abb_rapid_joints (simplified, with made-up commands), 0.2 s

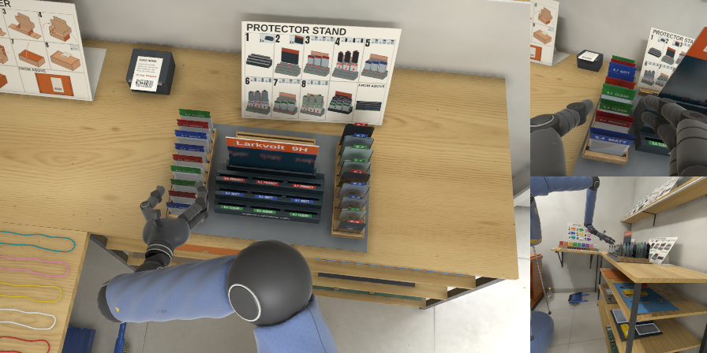R joints 120 -13 -133 101 -75 -33 -59, 883 109 1006, 88 -20 -42, -15 -98 15, 82, tips 0 -53 177, 15 51 178, -15 51 178. Torso joints 644. Base. Camera 447 -66 2200, 36 -3 -93, -10 -100 0
MoveAbsJ [120.1,-12.9,-133.4,101.3,-74.9,-33.3,-59.3], v10, fine, tool0;
g_MoveTo 81.6;
Set_thumb [0.0,-52.9,176.7];
Set_index [15.2,51.3,177.9];
Set_middle [-15.2,51.1,177.9];
Set_torso [644.2];
Set_base [0.0,0.0,0.0];

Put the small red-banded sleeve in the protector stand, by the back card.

MoveAbsJ [120.1,-12.8,-133.5,101.2,-74.8,-33.4,-59.4], v10, fine, tool0;
g_MoveTo 82.2;
Set_thumb [0.0,-52.7,176.6];
Set_index [15.2,51.6,177.9];
Set_middle [-15.2,51.5,178.0];
Set_base [0.1,0.0,0.0];
